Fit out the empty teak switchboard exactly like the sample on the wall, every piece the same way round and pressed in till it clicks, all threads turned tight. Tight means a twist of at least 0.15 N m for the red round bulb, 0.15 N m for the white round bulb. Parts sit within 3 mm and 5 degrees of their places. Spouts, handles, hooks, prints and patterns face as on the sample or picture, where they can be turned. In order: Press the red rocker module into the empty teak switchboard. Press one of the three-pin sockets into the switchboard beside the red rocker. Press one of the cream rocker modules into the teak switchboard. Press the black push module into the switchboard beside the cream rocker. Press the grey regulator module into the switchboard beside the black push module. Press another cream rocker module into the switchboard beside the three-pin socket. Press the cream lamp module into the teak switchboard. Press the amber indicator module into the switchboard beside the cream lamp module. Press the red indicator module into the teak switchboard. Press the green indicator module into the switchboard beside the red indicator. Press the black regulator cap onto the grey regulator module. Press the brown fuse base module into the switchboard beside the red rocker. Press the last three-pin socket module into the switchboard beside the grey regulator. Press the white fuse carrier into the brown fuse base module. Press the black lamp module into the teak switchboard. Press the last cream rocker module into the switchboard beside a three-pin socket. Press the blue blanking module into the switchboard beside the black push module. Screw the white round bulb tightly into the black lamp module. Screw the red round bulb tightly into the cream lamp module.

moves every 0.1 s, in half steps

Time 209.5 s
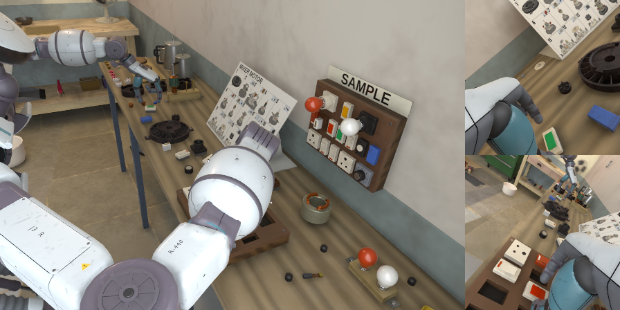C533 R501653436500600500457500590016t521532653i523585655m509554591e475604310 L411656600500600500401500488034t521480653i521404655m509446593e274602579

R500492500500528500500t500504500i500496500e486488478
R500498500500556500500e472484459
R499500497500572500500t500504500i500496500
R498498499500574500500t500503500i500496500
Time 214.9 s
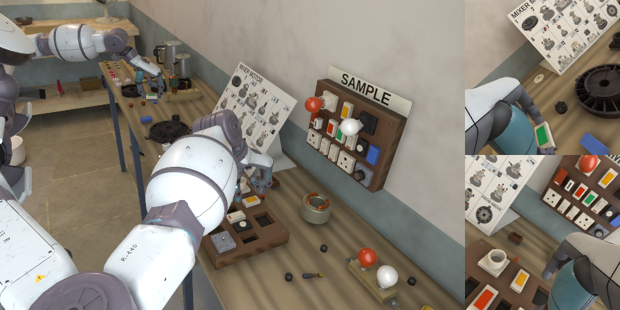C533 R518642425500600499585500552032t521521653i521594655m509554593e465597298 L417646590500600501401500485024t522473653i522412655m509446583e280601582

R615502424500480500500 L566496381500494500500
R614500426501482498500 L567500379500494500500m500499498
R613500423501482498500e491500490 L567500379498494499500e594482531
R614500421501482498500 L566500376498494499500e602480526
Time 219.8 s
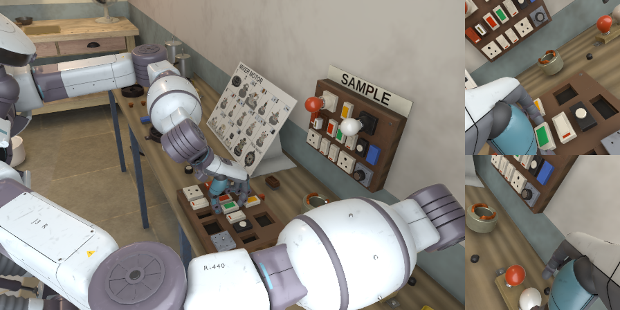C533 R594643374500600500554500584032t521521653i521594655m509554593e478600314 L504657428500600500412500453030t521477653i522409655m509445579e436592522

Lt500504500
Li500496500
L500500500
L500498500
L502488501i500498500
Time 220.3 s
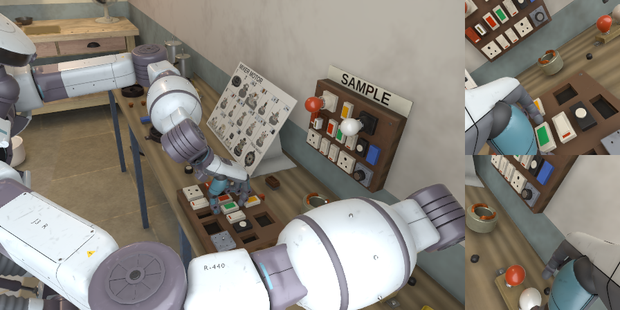C533 R594643374500600500554500584032t521521653i521594655m509554593e478600314 L504657428500600500412500453035t521480653i522406655m509445579e436592522

L502476501t500498500i500499500
L500476500t500497500e498482499
L500484500t500498500i500501500m500501514
L500492500t500496500i500505500
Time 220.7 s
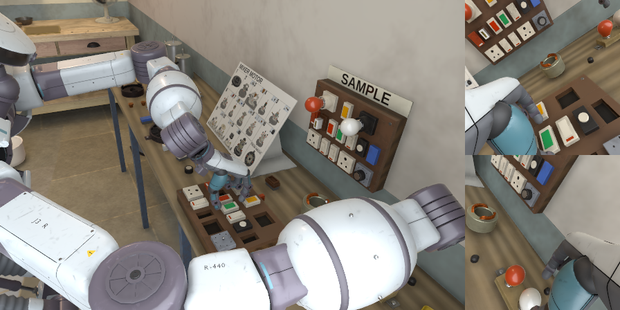C533 R594643374500600500554500584032t521521653i521594655m509554593e478599314 L504653428500600500412500453033t521478653i522405654m509445581e436589522

Lt500493500i500508500
Lt500490500i501510500
Lt500490500i501511500
Lt500491500i501511500
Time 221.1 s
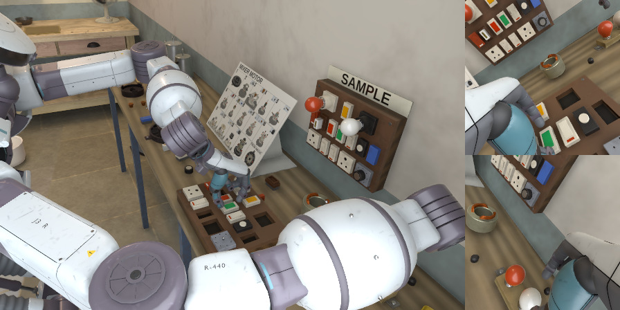C533 R595643374500600500554500584032t521521653i521594655m509554593e478600314 L505652428500600500412500453019t521469653i523415655m509446592e436589522

Lt500491500i501506500
Lt500496500i500504500
Lt500498500i500503500
Lt500502500i500499500
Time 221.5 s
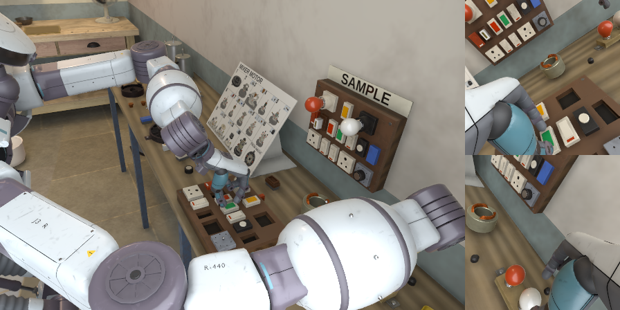C533 R595643374500600500554500584032t521521653i521594655m509554593e478600314 L504652428500600500412500453008t521463653i523423655m509446592e436589522

Lt500497499i500504499m500500499
Lt500499500i500501500m500500501
Lt500501500i500499500
Lt500496499i500503499m500500499
Lt501490497i502510497m500501496
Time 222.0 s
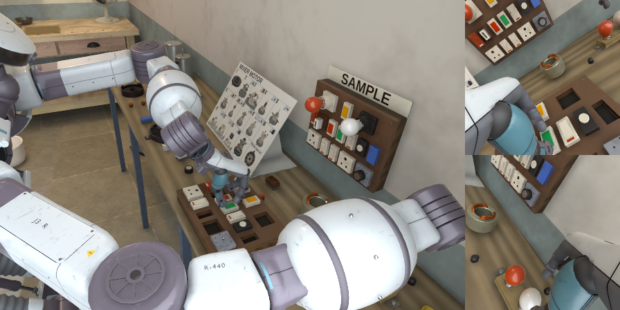C533 R595643374500600500554500584032t521521653i521594655m509554593e478600314 L504652428500600500412500453007t521462653i524423654m509446593e436589522

Lt501486497i502513497
Lm500500496
Lm500500496
Lt499509503i498491503m499499504
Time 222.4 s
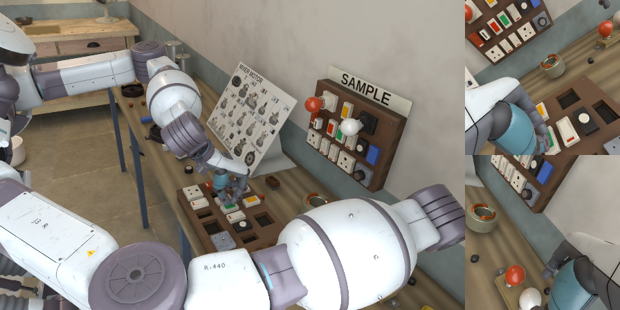C533 R595643374500600500554500584032t521521653i521594655m509554593e478600314 L504652428500600500412500453000t522451650i525434652m509446588e436589522

Li498490503
Lm500500503
Lm500500502
Li500499500
L500502500
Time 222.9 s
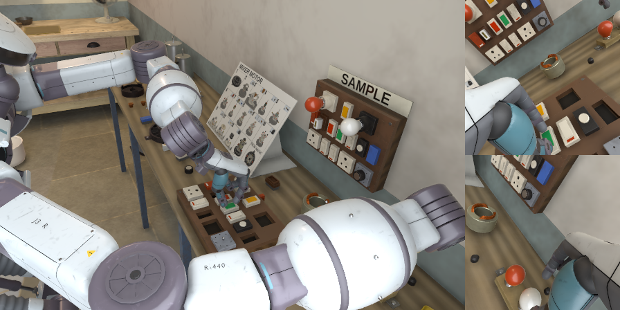C533 R595643374500600500554500584032t521521653i521594655m509554593e478600314 L504652428500600500412500453004t521460653i524424655m508446592e436589522

L500506500
L500512500
L500516500
L500522500
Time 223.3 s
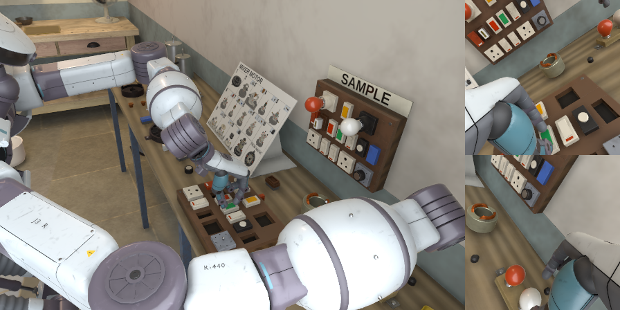C533 R594643374500600500554500584032t521521653i521594655m509554593e478599314 L505653428500600500412500453005t521460653i524424655m508446593e436590522

L499530502
L499538502
L499544502
L499546502
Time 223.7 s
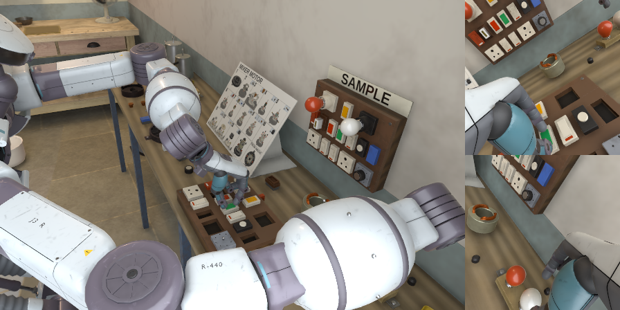C533 R594642374501600500554500584032t521521653i521594655m509554593e478599314 L504654428502600499412501453004t521459653i524424655m508446593e436591522

Lt500503500i499498500
L501536503t500504500i499497500e503502493
L501524503e502500495
L500508500t501508501i499493501e502498496
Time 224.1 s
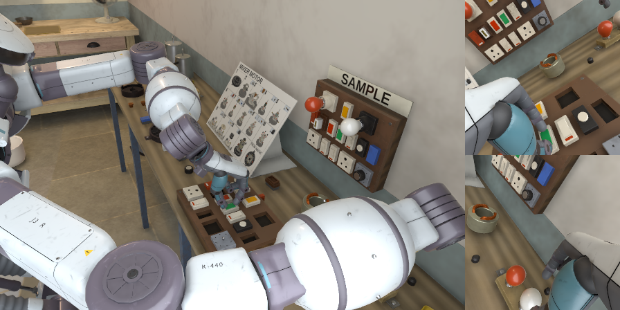C533 R594643374500600500554500584032t521521653i521594655m509554593e478599314 L504654428501600499412501453005t521460652i524424654m508446593e436590522

L500496500t501513502i498488501e501496498
L500492500t501515501i498485500
Lt500506500i498488500
Lt500500499i500498500
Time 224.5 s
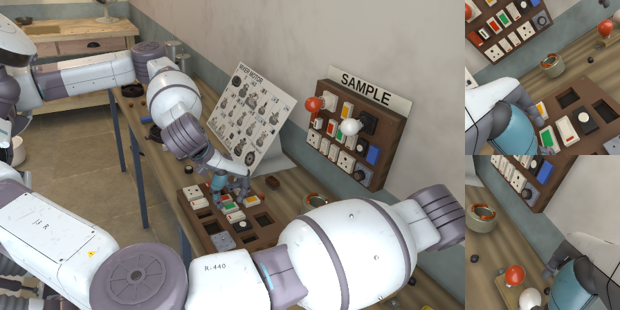C533 R595643374500600500554500584032t521521653i521594655m509554593e478600314 L504653428500600500412500453025t522474653i522410654m508446593e436589522

Li500503500
Lt500497500i500501500
L498492504t500494499i501504499m500500498
L493484510t499501500i500501500m500499500
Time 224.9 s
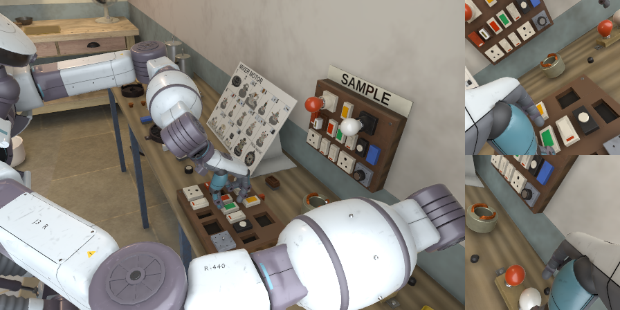C533 R595643374500600500554500584032t521521653i521594655m509554593e478600314 L504652428500600500412500453021t522470653i522411655m508446593e436589522

L483482528m500500501
L470488548m500500501e474492550
L455494576e458492575
L443498595e444494591
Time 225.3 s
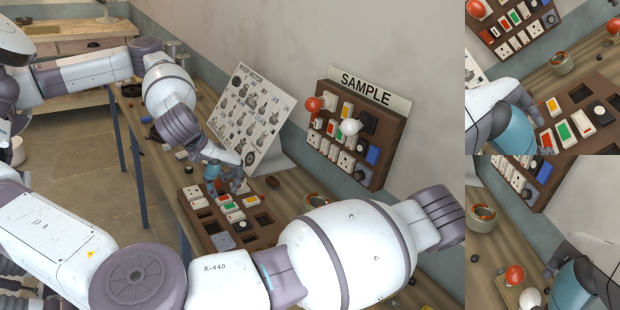C533 R595643374500600500554500584032t521521653i521594655m509554593e478600314 L499649437501600500412501453023t521472653i522412655m508446593e431587532

L435502607501500503500e430496603
L434498609e424496602
L432500610e415500602
L430506609501502503500e407506601
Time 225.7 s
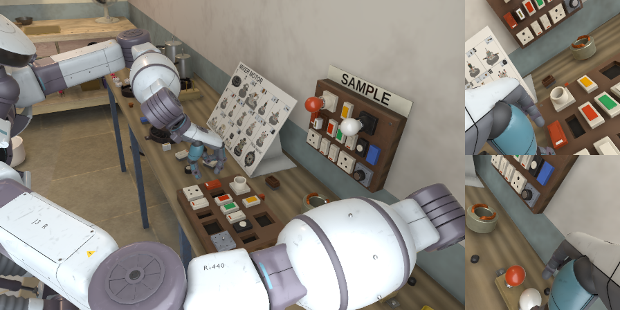C533 R594644374500600500554500584032t521521653i521594655m509554593e478600314 L485650459500600500412500453023t521472653i522412655m508446593e416587553

L436496609e399498593
L436504605e398504586
L443516589e408514573
L457530568e429518552
